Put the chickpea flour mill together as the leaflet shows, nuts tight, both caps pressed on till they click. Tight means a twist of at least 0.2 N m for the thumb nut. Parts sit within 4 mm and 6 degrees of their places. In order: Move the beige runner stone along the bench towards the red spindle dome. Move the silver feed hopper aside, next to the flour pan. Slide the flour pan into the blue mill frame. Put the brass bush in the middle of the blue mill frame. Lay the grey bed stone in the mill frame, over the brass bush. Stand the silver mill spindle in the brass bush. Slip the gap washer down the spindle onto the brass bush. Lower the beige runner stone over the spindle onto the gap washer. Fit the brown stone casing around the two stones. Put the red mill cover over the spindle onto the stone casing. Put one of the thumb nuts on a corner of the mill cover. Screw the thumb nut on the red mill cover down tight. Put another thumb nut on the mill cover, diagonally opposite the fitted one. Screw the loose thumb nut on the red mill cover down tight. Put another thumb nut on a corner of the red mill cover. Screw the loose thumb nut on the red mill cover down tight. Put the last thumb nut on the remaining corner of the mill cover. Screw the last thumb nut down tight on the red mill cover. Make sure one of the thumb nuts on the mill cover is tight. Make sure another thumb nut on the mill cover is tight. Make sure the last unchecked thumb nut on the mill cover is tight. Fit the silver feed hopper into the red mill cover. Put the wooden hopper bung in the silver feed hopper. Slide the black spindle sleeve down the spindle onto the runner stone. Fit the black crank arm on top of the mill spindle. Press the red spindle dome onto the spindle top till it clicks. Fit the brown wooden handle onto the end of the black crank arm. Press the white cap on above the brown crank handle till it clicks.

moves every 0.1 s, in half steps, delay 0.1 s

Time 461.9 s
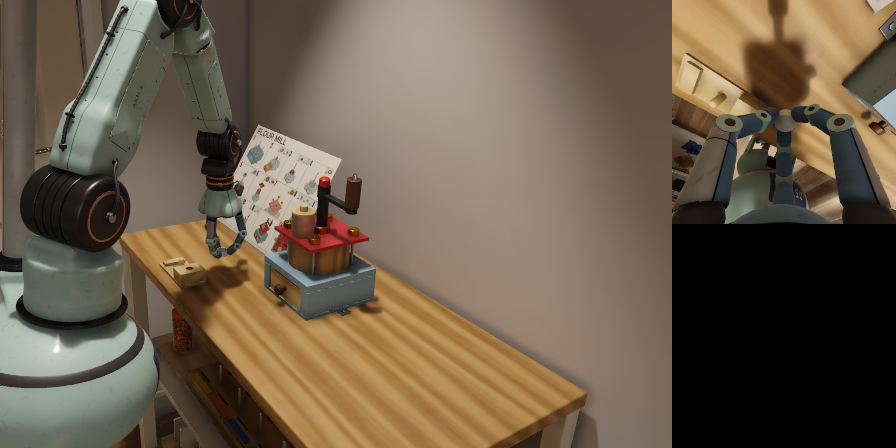C521 R442639564500600501566501425017t500485646i516509646m485509646e427506514

R500376500
R500378500
R503378500
R510378497
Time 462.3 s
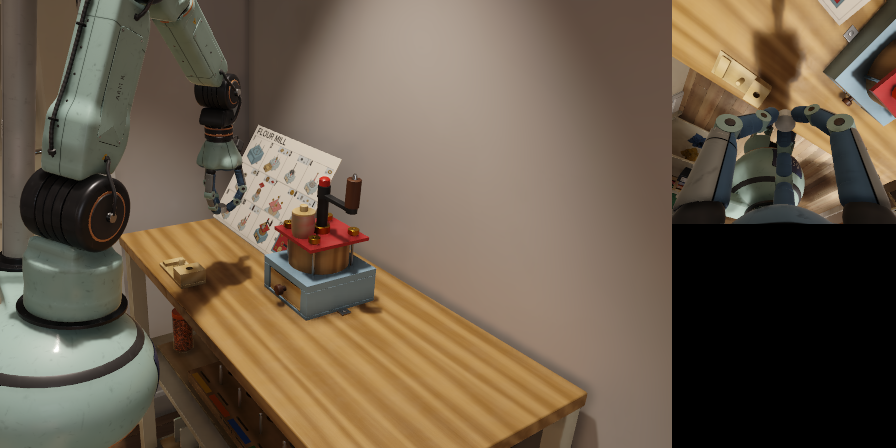C521 R442612564500600501567501425017t500485646i516509646m485509646e419497497

R519382495
R539390485
R561402476
R584426466500498500500
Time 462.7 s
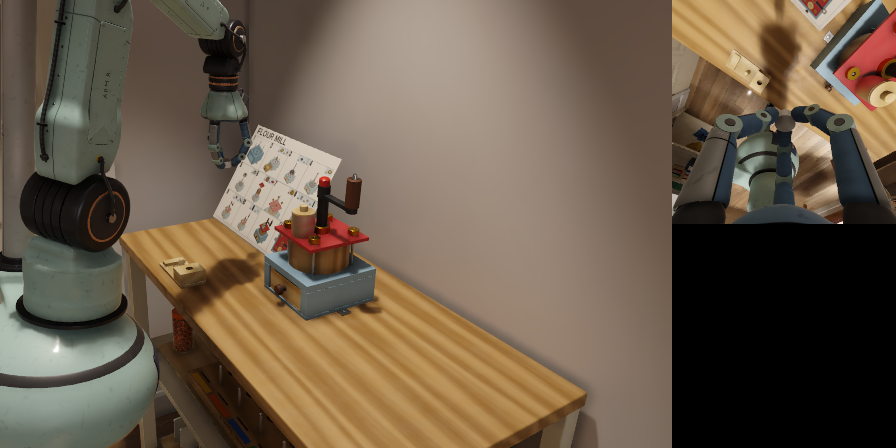C521 R447586562500600501567501425017t500485646i516509646m485509646e415494486

R602448460
R610472456497498500500
R614490454
R617500454498498499500
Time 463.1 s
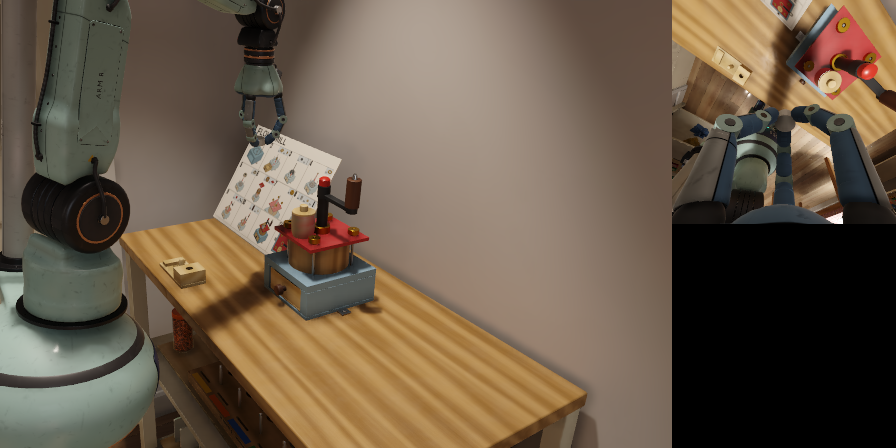C521 R464574554499600502567502426017t500485646i516509646m485509646e416494484

R618502452500496497500
R617502454
R617502454497498498500
R611504454497498498500
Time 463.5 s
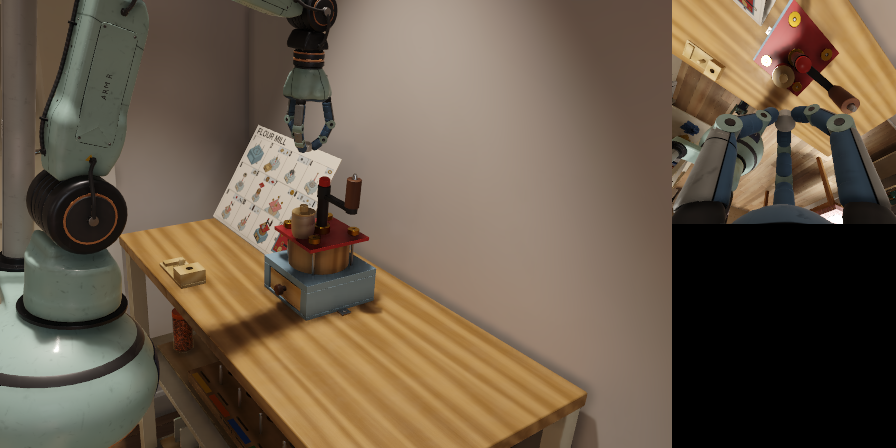C521 R491574543499600502569502428017t500485646i516509646m485509646e425496489

R600506459500498497500
R570514471
R537522485
R514516495
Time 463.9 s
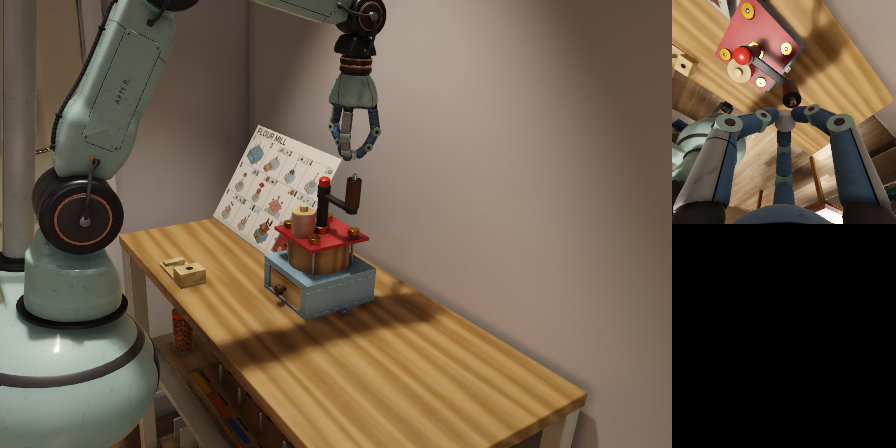C521 R511575534499600501570501429017t500485646i516509646m485509646e436500492

Rt500510495i488494495m514493493
hold
hold
hold
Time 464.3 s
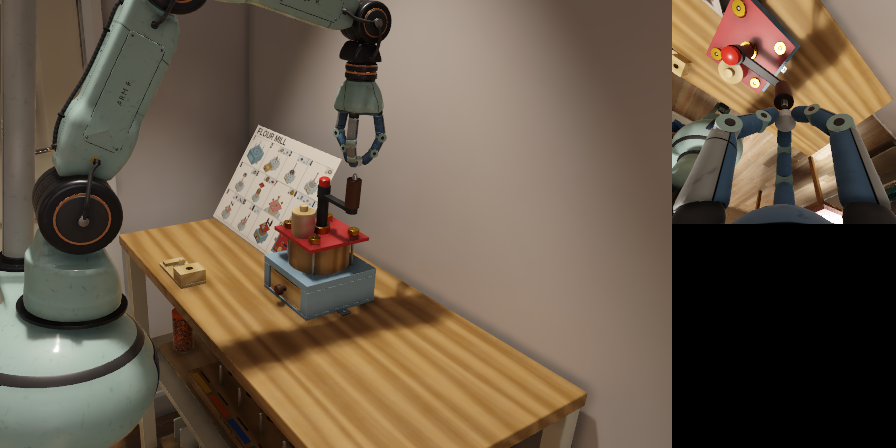C521 R513577533500600501570501429017t500485646i516509646m485509646e437501492

R500502500
R500506500502498501500i487494493
R502508501505498504500
R502510501506500505500
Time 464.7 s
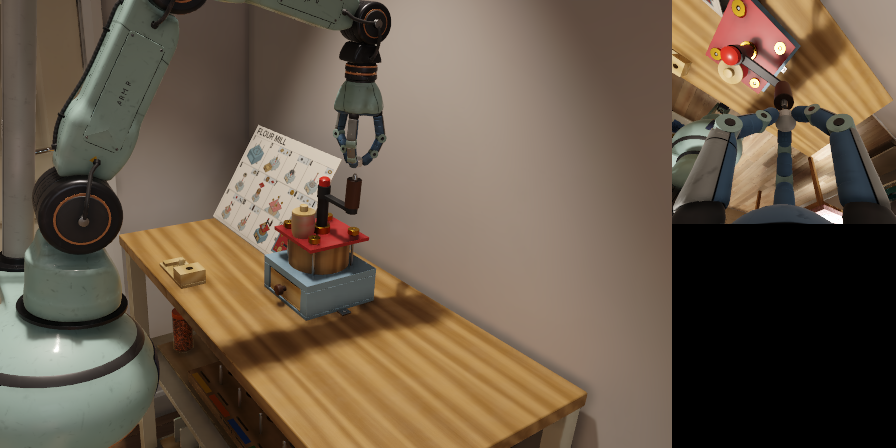C521 R513577533500600501570501429017t500485646i516509646m486509646e437501492

R502510501506500505500
R502510501506500505500
R502510501505502504500
R502510501505500504500
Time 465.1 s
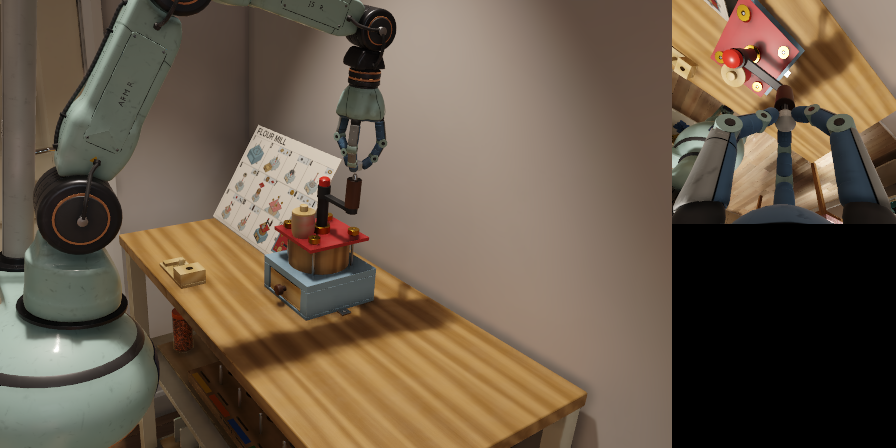C521 R513579534496600506570507429017t500485646i516509646m485509646e439502492

R499510502
R500510500502500501500
R500510500
R500512500
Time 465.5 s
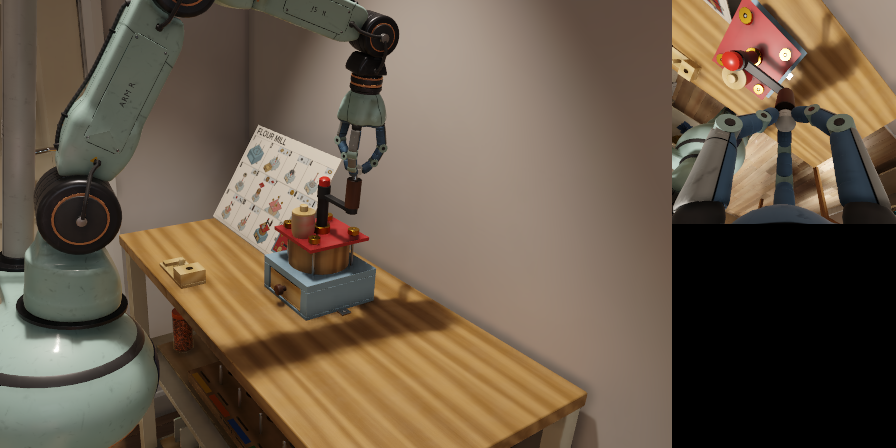C521 R513581534495600508570510429017t500485646i516509646m485509646e440502492

R499510502
R499508502
R500506500
hold
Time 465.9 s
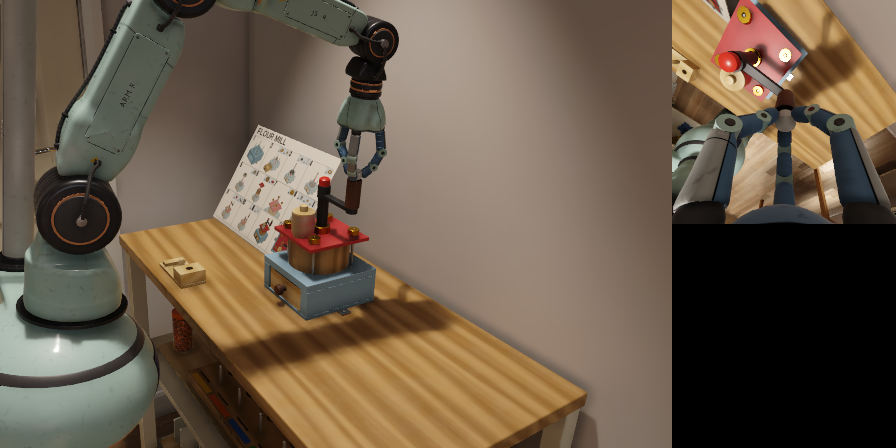C521 R513584534494599508570510429017t500485646i516509646m485509646e440502492

hold
hold
R500502500t500516492i480490489m521487487
R500506500t500522487i472486482m528483479
R500510500i472486481
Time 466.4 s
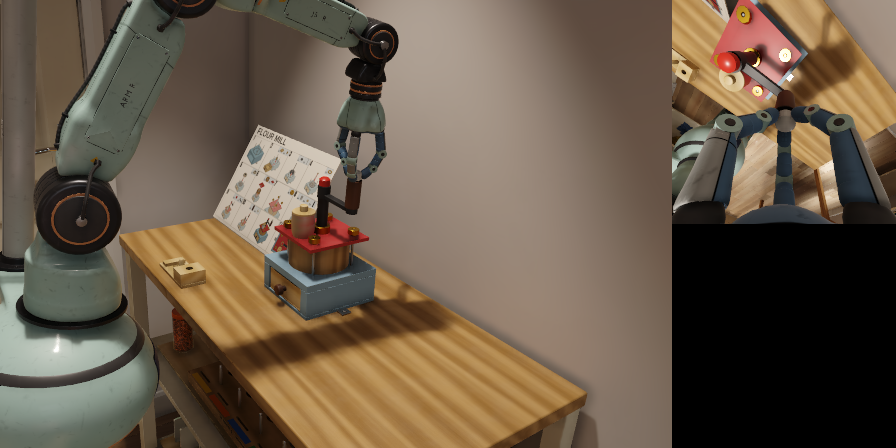C521 R513584534495599508570510429017t500485646i515509646m485509646e440502492

R500512500t500522487m529483478
R499514502m529483479
R499518502
R502500501
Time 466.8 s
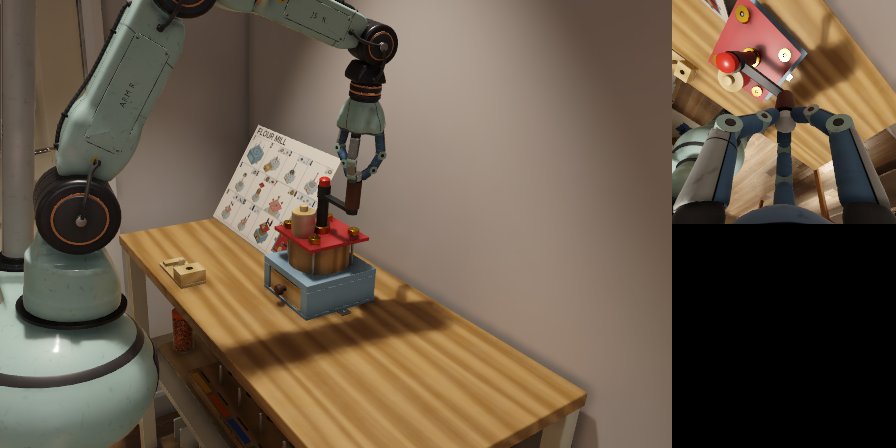C521 R513585534495600508570509429016t500486646i515509645m486509645e440502492

Ri473485481m528484480
hold
R498500499
hold
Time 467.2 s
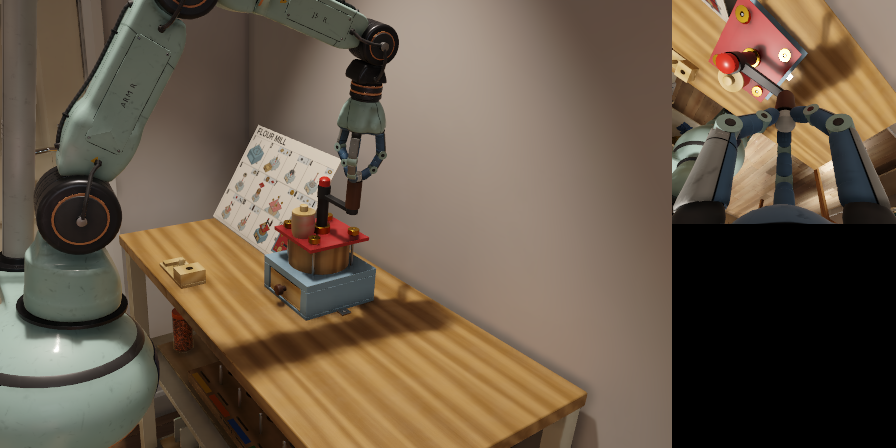C521 R513585534494600508570510429016t500486646i515508645m486509645e441503492

hold
Rt500514493i482490490m518489490
Rt500502499i497498499m503498499
Rt500498500i501501500m499501500
Rt500497500i503502500m497502500
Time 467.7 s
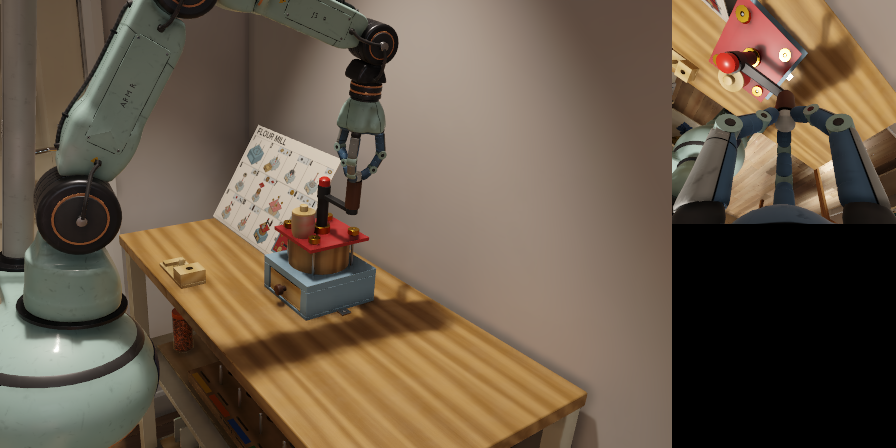C521 R513585534495600508570510429017t500485646i516508646m485509646e440502492

Rt500492500i506504500m494504500
Rt500490500i507505500m493504500
Rt500493500i504503500m495503500
hold
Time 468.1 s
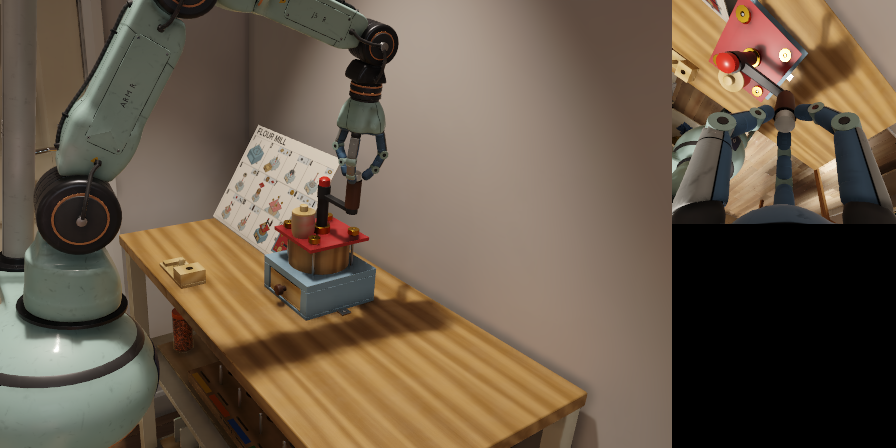C521 R513585534494600508570510429031t500477646i521512646m480512646e440503492

hold
Ri500500501m500500501
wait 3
R500488500
R500470500
R500442500
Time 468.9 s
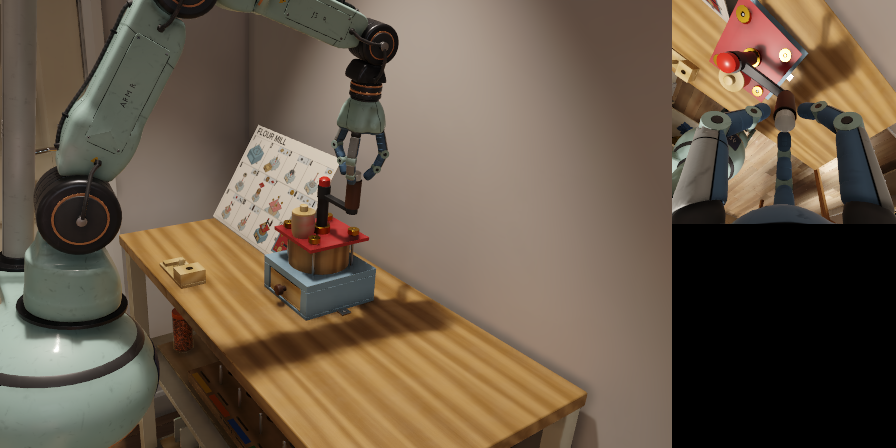C521 R513584534494599508570510429036t500474646i523513647m477513647e440502492

R497420498
R479418488498500499500
R457428477494500498500
R431454462492500497500
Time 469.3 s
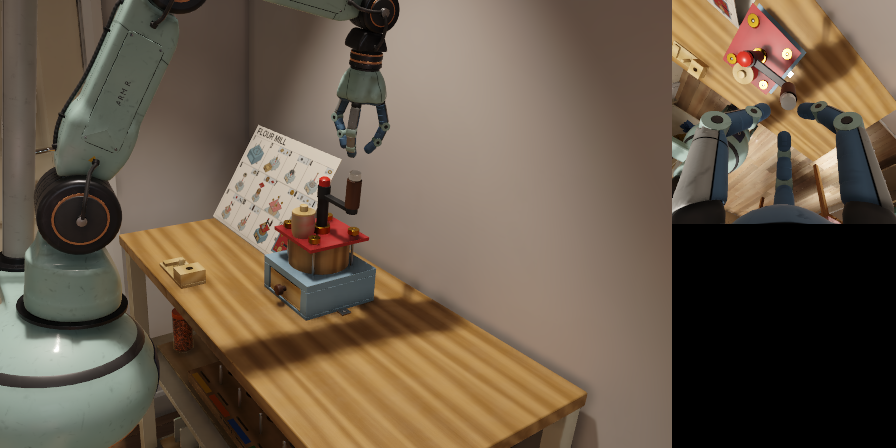C521 R511569533495600508570509429036t500474646i523513647m477513647e436500490

R412480450491500495500
R409492448491500495500
R420498453492500497500
R448510470
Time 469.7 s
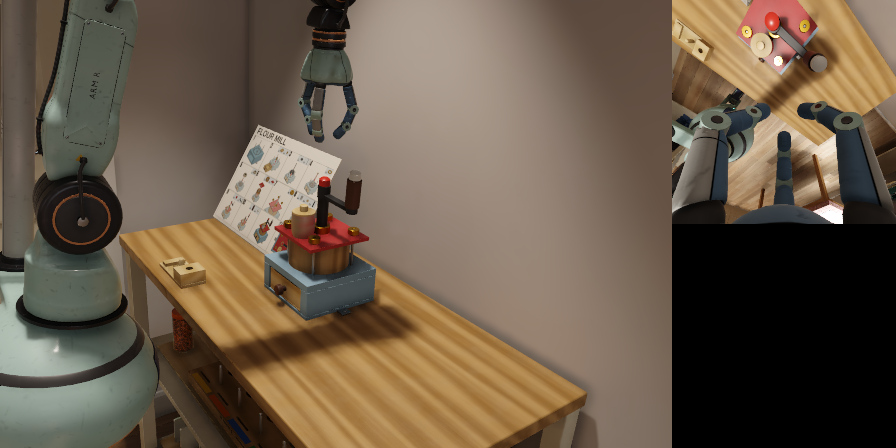C521 R494563524499600502570502429036t500474646i523513647m477513647e418494482

R475518486497500500500
R495514496
hold
R500502500
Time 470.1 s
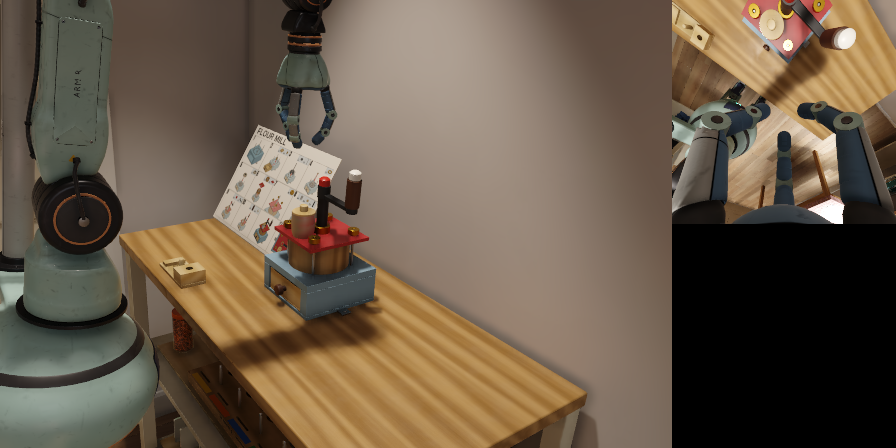C521 R487565520500600500570500429036t500474646i523513647m477513647e411493478

hold
hold
R500500500
hold
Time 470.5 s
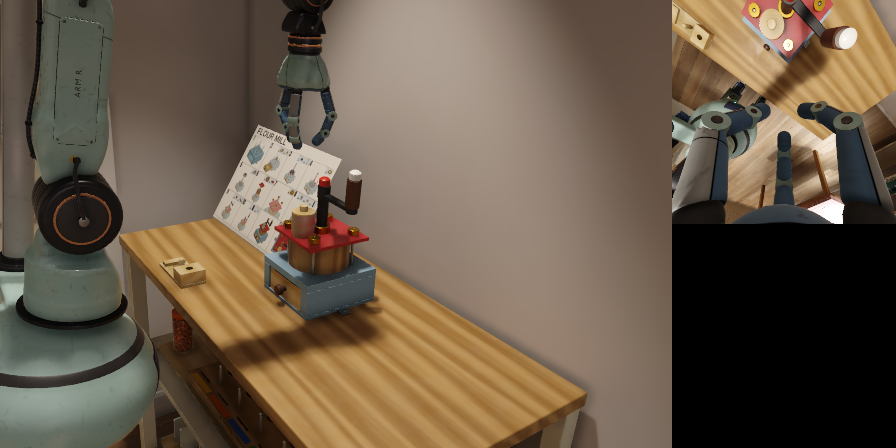C521 R487565520500600500570500429036t500474646i523513647m477513647e411493478

hold
hold
hold
hold
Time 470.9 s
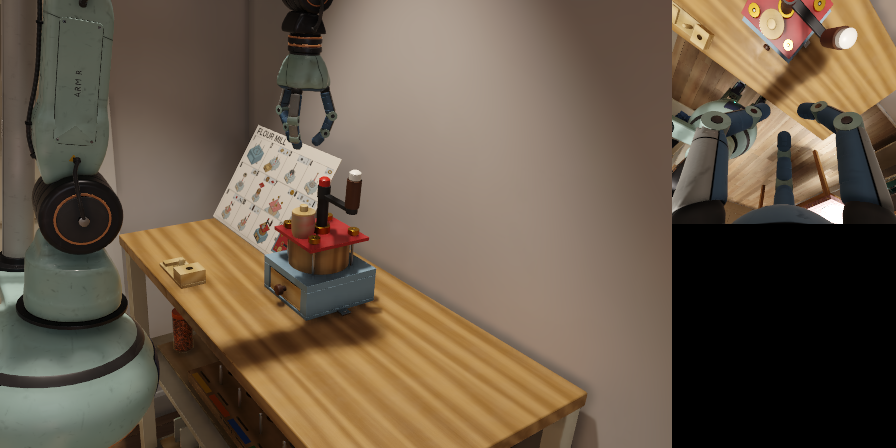C521 R487565520500600500570500429036t500474646i523513647m477513647e411493478

done
